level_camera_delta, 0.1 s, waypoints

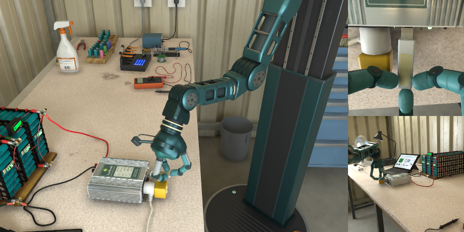R -11 636 684, 1 100 1, 59 -2 81, 15, tips 0 -19 137, 15 9 136, -9 5 136. Camera 687, 0 53 85, 100 0 0

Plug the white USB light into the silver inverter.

R501496501499494493485t500510493i491491492m501500500
